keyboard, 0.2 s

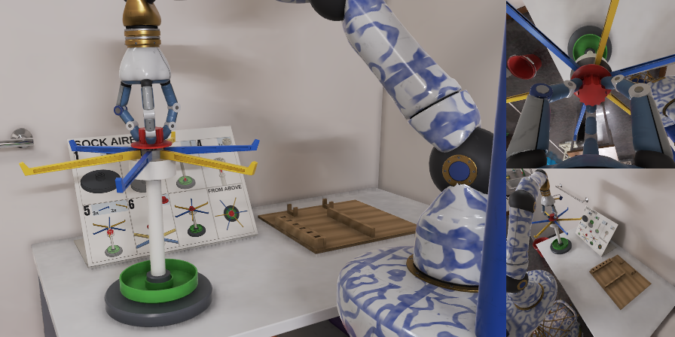R -183 138 886, 2 100 1, 95 -1 -30, 32, tips 0 -22 145, 23 13 146, -20 13 146. Base. Camera 1217, 0 22 98, 100 1 0

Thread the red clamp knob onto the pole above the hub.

> f2 e1 x15 thumb 0 -1 0 middle -1 0 0
